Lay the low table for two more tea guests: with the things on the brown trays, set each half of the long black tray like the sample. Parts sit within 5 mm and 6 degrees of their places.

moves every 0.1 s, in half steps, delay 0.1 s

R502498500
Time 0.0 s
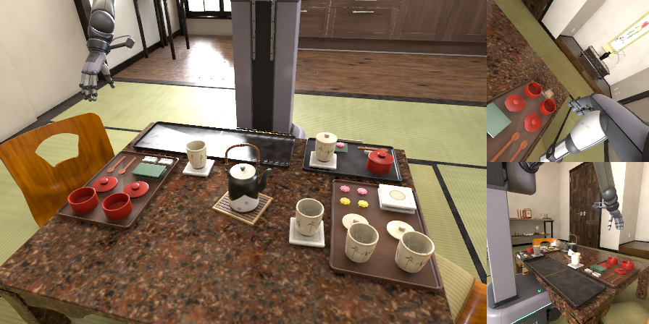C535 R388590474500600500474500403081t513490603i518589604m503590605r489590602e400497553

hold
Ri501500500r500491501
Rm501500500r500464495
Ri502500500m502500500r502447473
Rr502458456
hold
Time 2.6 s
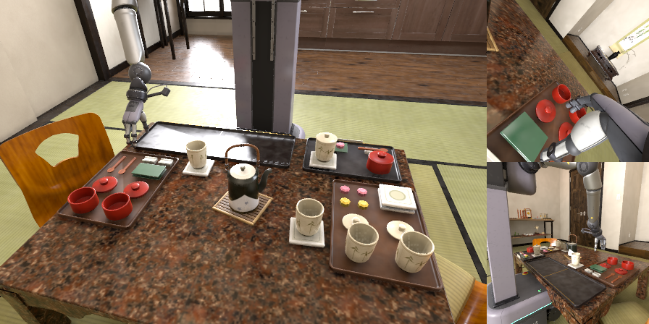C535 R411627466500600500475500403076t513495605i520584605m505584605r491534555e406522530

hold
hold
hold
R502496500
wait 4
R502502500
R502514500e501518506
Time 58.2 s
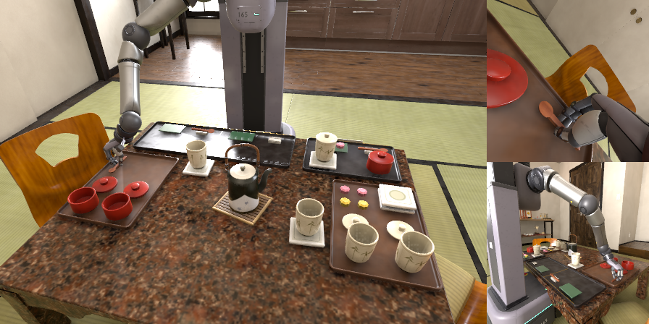C535 R377663481500600500403500525006t513529604i521547605m506548605r492534553e407561523

R531458509500490500500t501507498r500500498e475468528
R567454516500480500500i499495499m499496499r500500498e472462538
R600458525500470500500r500500498
R622464529500464500500
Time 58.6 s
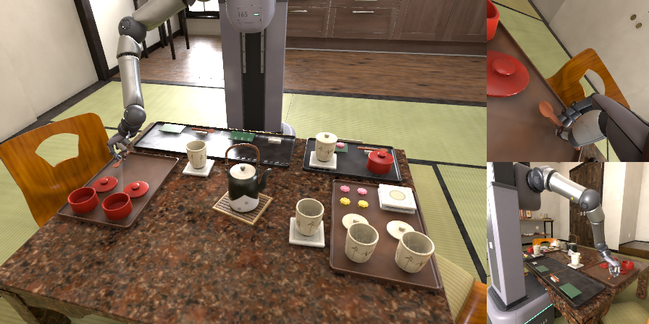C535 R386657483500600500401500516006t513528604i521547606m505548606r492534551e403556528

R633470534500460500500r500501498
R638474533500460500500
R639478535500460498500
R641482535500458498500e507516513
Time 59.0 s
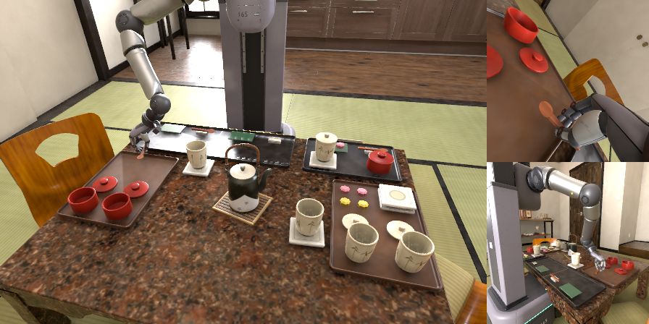C535 R407653489500600500400500494006t513528604i521547606m505547606r492535549e401553531

R641484537500458498500
R641488535500458500500
R641490535500458500500
R641494535500458500500e530554497
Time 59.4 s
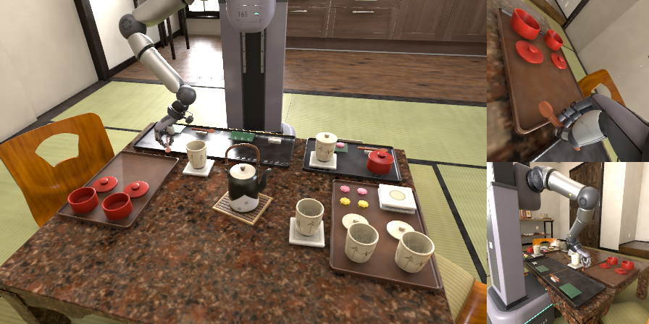C535 R429651495500600500404500471006t513528604i521547606m505547606r492535549e404558532

R641496535500458500500e538560498
R642496533500458500500e545564496
R642496533500456500500e551564491
R642494531500456500500e557566487
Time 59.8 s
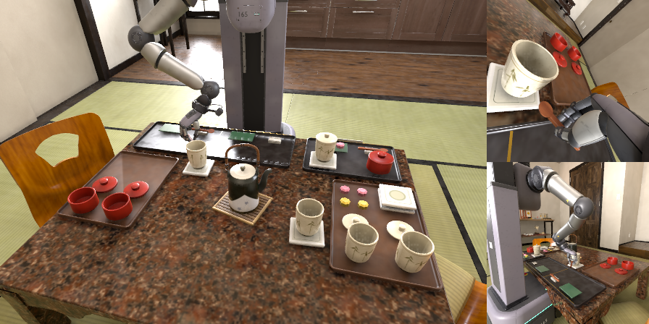C535 R451650500500600501414500450006t513528604i521547606m505547606r492535549e410568531

R642494531500456500500e564566486
R644494529500458498500e572564485
R644496529500458498500e580562485
R642498529500458498500e586560484
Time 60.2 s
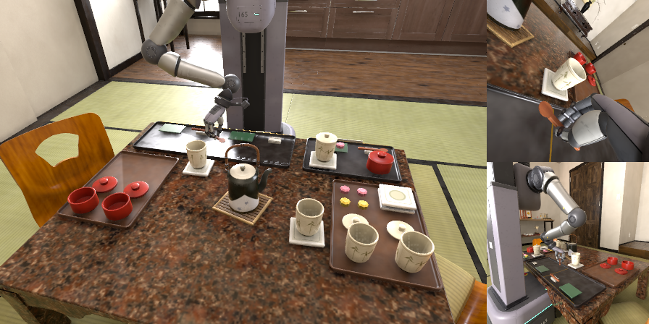C535 R474649505500600501428500431006t513528604i521547606m505547606r492535549e421579529

R642500529500458500500e592556484
R642500529500458500500e598552485
R642502529500458500500e602546485
R642504529500458500500e606540488
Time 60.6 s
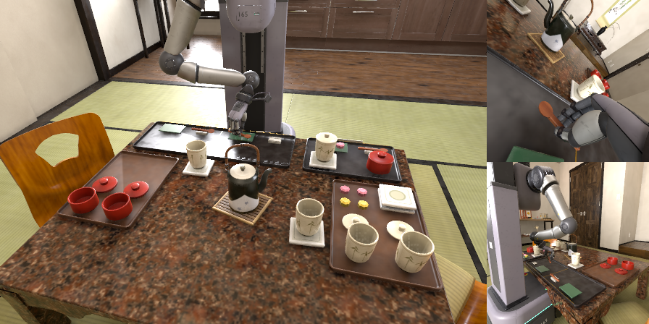C535 R497650510500600501446500416006t513528604i521547606m505547606r492535549e436587526

R642508529500460500500e607534490
R638512529500460500500e607528492
R624514525500464498500e597520497
R601516519500470498500
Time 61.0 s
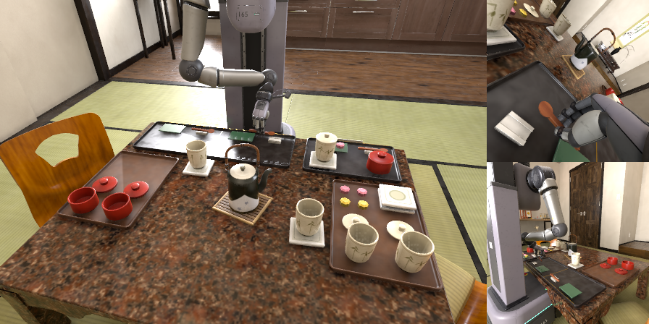C535 R521652515499600500468500405006t513528604i521547606m505547606r492535549e453592525

R571516515500480498500
R541514508500488500500
R522510504
hold
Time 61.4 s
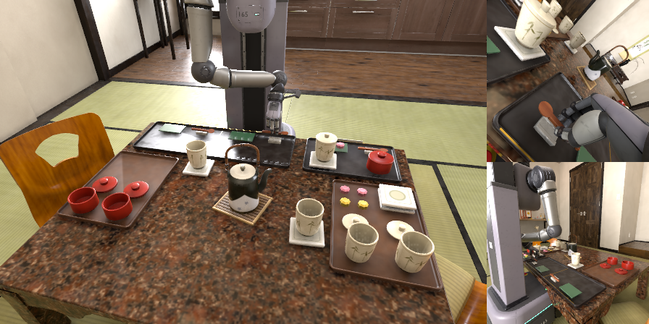C535 R528654517500600500474500403006t513528604i521547606m505547606r492535549e461593525

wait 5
R498500500
hold
hold
hold
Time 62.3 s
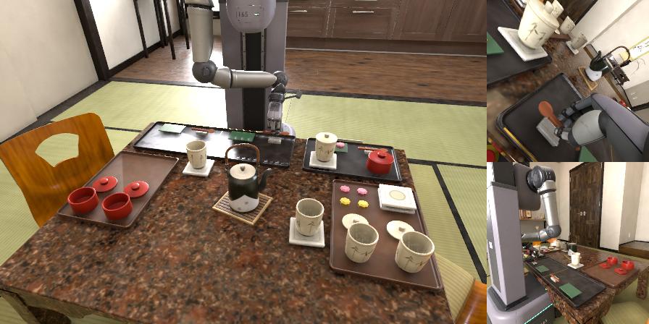C535 R528654517500600500475500403006t513528604i521547606m505547606r492535549e461593525

R500516498
R500530498
R500534498
R500526498
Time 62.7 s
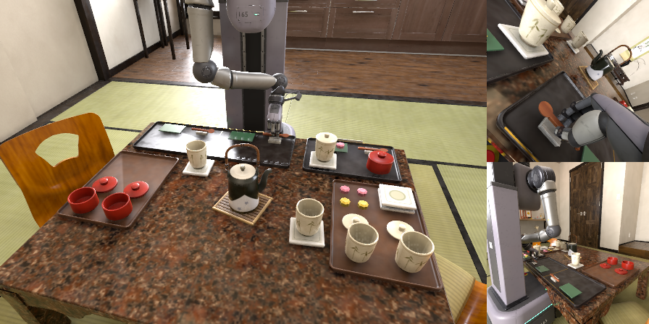C535 R528658517500600500474500403006t513528604i521547606m505547606r492535549e462593526

R500516500
hold
hold
hold
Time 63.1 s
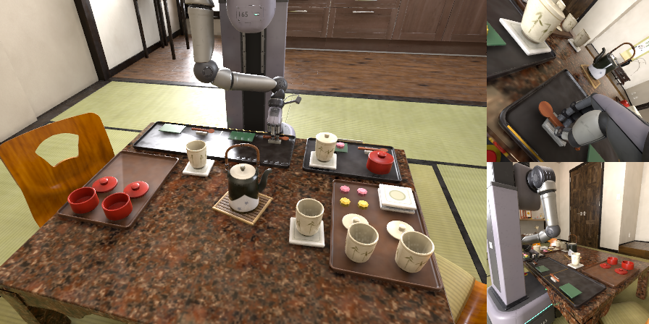C535 R528660517500600500475500403006t513528604i521547606m505547606r492535549e463593526

Rt500507498m500496498
hold
Rt500505499i499496499m500497499
Rt500502500i500499500m500499500
Rt500499500i500501500m500501500
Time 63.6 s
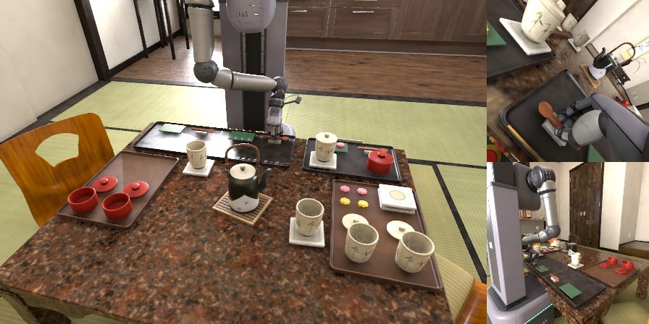C535 R528660517500600500475500403007t512528605i521546606m505547606r492535549e463593526

Rt501498500i500503500m500502500
Rt501497500i500504500m500504500
Rt500496500i500505500m500505500
Rt500498500i500506500m500505500r500499503
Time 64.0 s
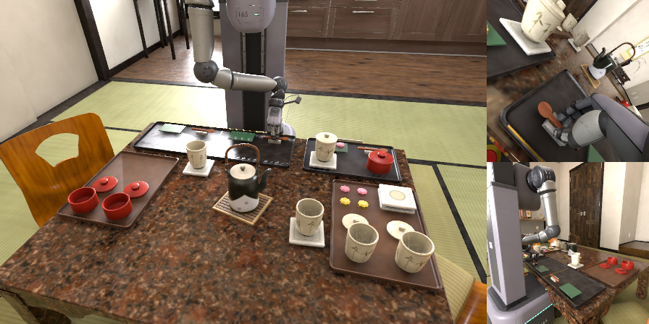C535 R528660517500600500475500403013t513525605i521550606m505550606r492535549e463593526

Rr500499504
Rr500499505
hold
R500496500r500500502
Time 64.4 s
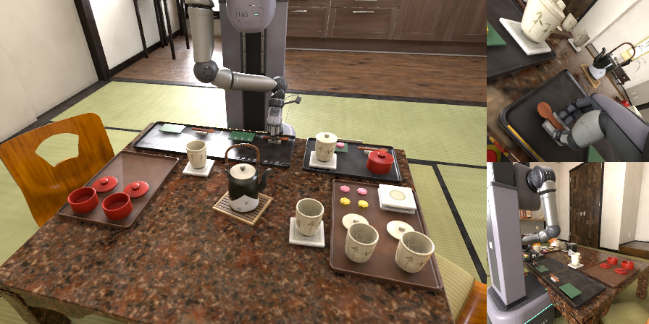C535 R528660517500600500475500403019t513523605i521555606m505554606r492534554e463593526

R500480500r500500501
R500466498r500500501
R500466498
hold
